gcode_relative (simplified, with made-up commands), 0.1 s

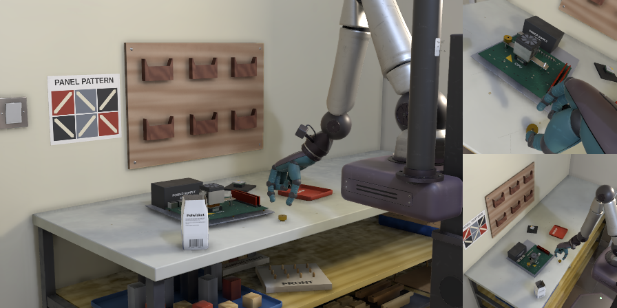R 396 119 59, -6 27 -96, 97 23 0, 22, tips 15 21 124, 15 72 125, 6 44 74, -10 40 66, -21 39 60. Base. Camera -819 1132 445, 81 -57 -17, -58 -82 0

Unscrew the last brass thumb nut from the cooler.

G91 G1 X-1.2 Y1.0 Z2.8 A-1.2 B-0.2 C-0.1 S22.0
